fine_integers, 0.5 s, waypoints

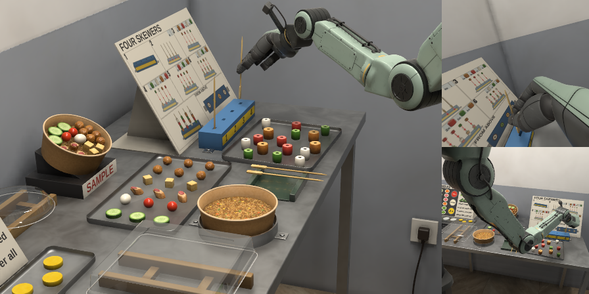R 878 -16 146, 54 52 -67, 67 -74 -3, 0, tips 19 48 149, 22 67 150, 8 53 84, -14 50 75. Base. Camera -542 1154 672, 73 -56 -38, -62 -79 -2
87765,-1553,14630,-24411,-9166,-10707,0,1942,4807,14903,2215,6659,15026,818,5276,8438,-1364,4961,7476,0,0,0

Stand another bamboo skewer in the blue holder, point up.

88209,-1850,14639,-24494,-8878,-10665,38,2013,5250,14784,2279,6216,14895,817,5277,8428,-1362,4963,7466,32,0,1
